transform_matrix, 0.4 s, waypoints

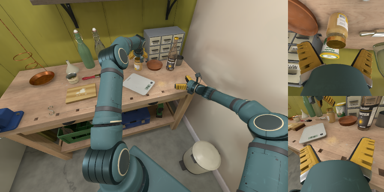R 685 195 91, 17 97 -17, 99 -17 0, 87. L 700 581 129, 37 36 -86, -70 71 0, 87. Camera 72 47 616, 51 39 -76, 60 -80 0
right matrix: 0.031 0.985 0.167 0.685 0.170 -0.170 0.971 0.195 0.985 -0.002 -0.173 0.091; gripper: 0.087
left matrix: -0.612 -0.701 0.365 0.700 -0.602 0.713 0.360 0.581 -0.513 0.000 -0.859 0.129; gripper: 0.087

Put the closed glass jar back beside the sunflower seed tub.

right matrix: 0.031 0.985 0.168 0.685 0.170 -0.171 0.971 0.194 0.985 -0.001 -0.173 0.091
left matrix: -0.613 -0.702 0.363 0.676 -0.604 0.712 0.358 0.557 -0.510 0.001 -0.860 0.186
